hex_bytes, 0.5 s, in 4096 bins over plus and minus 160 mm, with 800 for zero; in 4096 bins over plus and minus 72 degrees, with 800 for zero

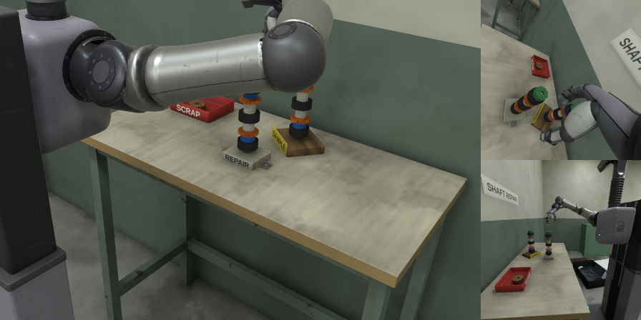R 80 310 1027, 0 100 0, -11 0 99, 61, tips 11 2 104, 20 77 105, 5 75 105, -8 34 53. Base. Camera 1396, 2 48 87, 100 -4 0

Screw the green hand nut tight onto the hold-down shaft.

7616217398058036E03A88108007FE8008008008008008008017F780D800800800
